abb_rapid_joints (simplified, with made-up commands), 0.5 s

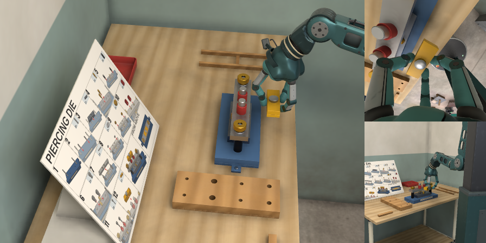R joints -15 3 95 12 -59 161, 448 118 912, 1 0 -100, -86 -52 -1, 32, tips 0 -34 153, 17 10 151, -17 10 151. Torso joints 845. Base. Camera -71 1180 1849, 46 -60 -66, -79 -62 0
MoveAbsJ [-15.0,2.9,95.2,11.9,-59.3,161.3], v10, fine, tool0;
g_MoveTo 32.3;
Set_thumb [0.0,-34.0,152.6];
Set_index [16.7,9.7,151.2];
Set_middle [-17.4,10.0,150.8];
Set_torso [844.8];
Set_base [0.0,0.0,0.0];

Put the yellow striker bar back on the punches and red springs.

MoveAbsJ [-18.1,15.2,88.0,9.2,-62.9,166.9], v200, fine, tool0;
g_MoveTo 17.5;
Set_thumb [0.0,-22.2,148.7];
Set_index [12.7,4.6,148.2];
Set_middle [-10.9,7.3,147.9];
